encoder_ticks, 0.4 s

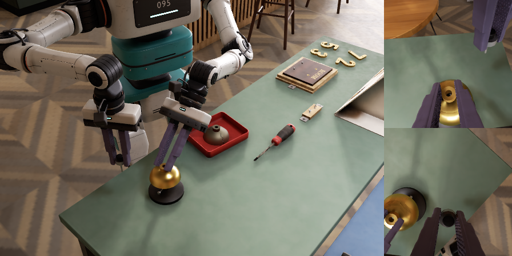R joints 99 54 -93 87 -85 94 -104, 511 -333 987, 0 0 -100, -68 -73 -1, 25. L joints 62 -10 -55 65 -128 64 -10, 558 -235 959, 28 -65 -71, -92 -38 -1, 23. Torso joints 367. Base. Camera 1235 -550 1677, -67 40 -63, 52 85 -1
3169,2660,994,3033,1079,3120,861,25,2754,1932,1421,2783,597,2782,1935,23,367,0,0,2048

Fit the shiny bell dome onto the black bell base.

3170,2660,994,3033,1079,3120,862,0,2742,1935,1415,2779,594,2768,1929,0,367,0,0,2048
